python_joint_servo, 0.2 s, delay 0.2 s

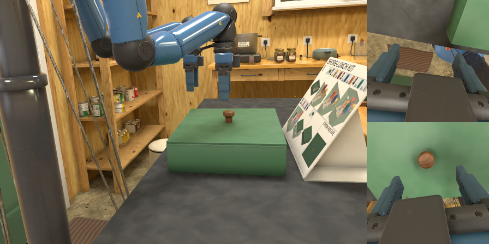R joints -9 -1 111 0 -110 52, 419 -165 183, 0 -1 -100, -69 -73 0, 94. L joints -14 11 94 0 -105 -30, 487 113 167, 0 0 -100, -70 -72 0, 94. Torso joints 831. Base. Camera -183 -886 357, 51 82 -27, 84 -54 -5
right.servo_j([-0.151, -0.016, 1.939, -0.006, -1.922, 0.906])
right.gripper.move(0.094)
left.servo_j([-0.248, 0.185, 1.646, -0.001, -1.829, -0.525])
left.gripper.move(0.094)
torso.move(0.831)
base.move(0.000, 0.000, 0.000)

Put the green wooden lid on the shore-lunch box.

right.servo_j([-0.204, -0.053, 2.009, -0.005, -1.959, 0.959])
left.servo_j([-0.248, 0.186, 1.644, -0.001, -1.828, -0.525])
